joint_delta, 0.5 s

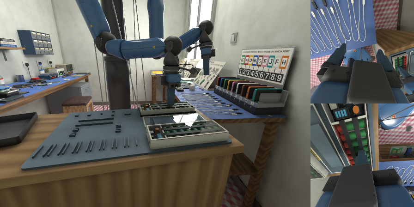R joints -36 18 75 0 -93 144, 458 56 906, 0 0 -100, -95 32 0, 0. L joints 26 -6 123 0 -109 15, 376 359 1009, 14 6 -99, 65 -76 4, 94. Torso joints 816. Base. Camera 926 -296 1102, -81 48 -33, 51 86 1

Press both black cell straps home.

R519513493501495480500 L500499505500498500500 B500500500
